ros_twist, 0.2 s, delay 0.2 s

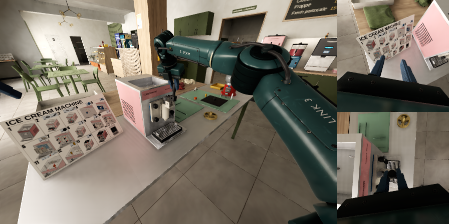R 653 -163 358, 35 -29 -89, -70 -72 -3, 20. L 511 381 412, 64 0 -77, 0 -100 0, 43. Base. Camera 118 -18 531, 85 -18 -50, -20 -98 0

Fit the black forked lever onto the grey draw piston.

right_twist: {linear: {x: 0.005, y: -0.008, z: -0.020}, angular: {x: 0.16, y: 0.07, z: -0.01}}
right_gripper: {position: 0.000}
left_twist: {linear: {x: 0.000, y: 0.000, z: 0.000}, angular: {x: 0.00, y: 0.00, z: 0.00}}
left_gripper: {position: 0.043}
cmd_vel: {linear: {x: 0.000, y: 0.000}, angular: {z: 0.00}}
